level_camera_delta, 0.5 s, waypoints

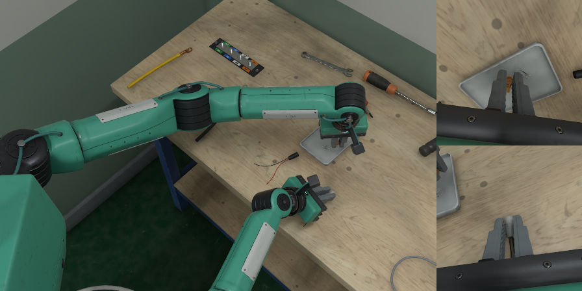R 181 1207 636, 72 57 41, 50 0 -87, 11. L 220 1176 771, -1 99 12, -100 -1 -3, 9. Camera 1225, -7 83 55, 100 8 0

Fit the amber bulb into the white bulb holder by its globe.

R500500500500500500489 L503500470500431500491
